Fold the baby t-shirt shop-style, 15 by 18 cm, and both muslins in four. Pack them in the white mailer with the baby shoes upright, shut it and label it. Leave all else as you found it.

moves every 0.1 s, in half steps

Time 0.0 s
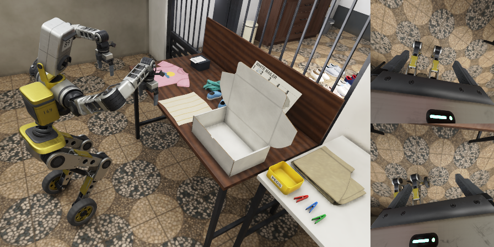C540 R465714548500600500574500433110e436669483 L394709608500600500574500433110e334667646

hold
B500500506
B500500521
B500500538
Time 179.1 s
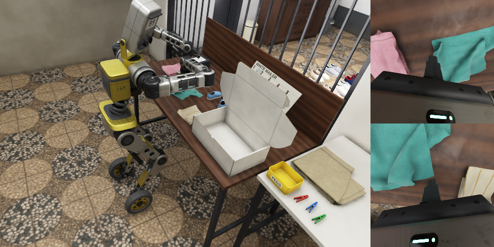C540 R515746624500600500577499436000e542679559 L519746680499600500510500401000e450671690

R491534498 L527532505500484497500e527514487
L509510502
hold
hold
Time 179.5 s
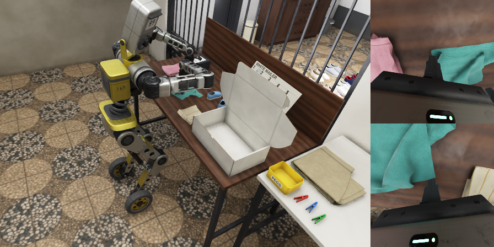C540 R514750624500600500577500436000e542681559 L522751680500600500518500402000e454673688

hold
hold
R500498500500486500510 L482494493500494500510
R502498501500472500508 L464492487500488500508
R500498503500466500500 L456490483500484500500
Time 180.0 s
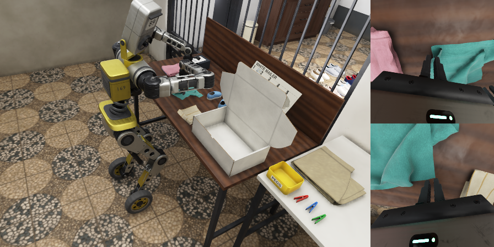C540 R514750624500600500581500442010e542681559 L520750679500600500521500402009e451672690

R502498504500466500500e499494502 L456490483499484502504e482492511
R502498504500466500504 L456490483499486502500e468482512
R500498503500466500507 L455492485500486500503e465484512
R500498503500464500500 L458490485500484500500
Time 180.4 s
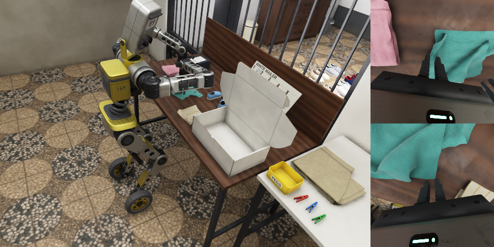C540 R514750625500600500595500467013e542681560 L509748675500600500533500406013e443669693

R502498501500466500504 L458490485500484500504
R502498501500466500500 L458492485500486500500
R500498503500466500503 L458490485499486502503
R502498504500466500500 L458490485499484502500
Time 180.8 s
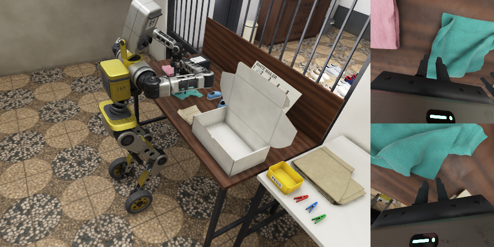C540 R514749625500600500600500494020e541681560 L500745672500600500544500410020e435667696

R500500503500466500500 L459492483500484500500
R500502503500466500500e498498506 L460500482500486500500
R502504504500466500505 L466510481500486500504
R503504503500466500500 L469514481499486502500
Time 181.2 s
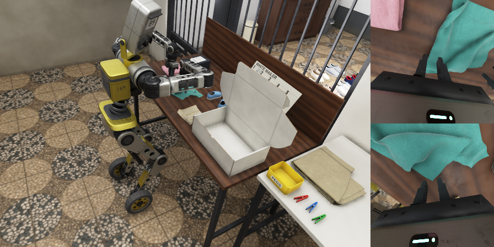C540 R514750626500600500598500520025e541681561 L491745668501600500554500416024e429667697

R503506503500466500500 L467514480499486502500
R502506504500466500500 L467514480500486500500e489500501
R500506503500464500504 L467514480500486500505
R500506503500464500500 L468512482500486500500
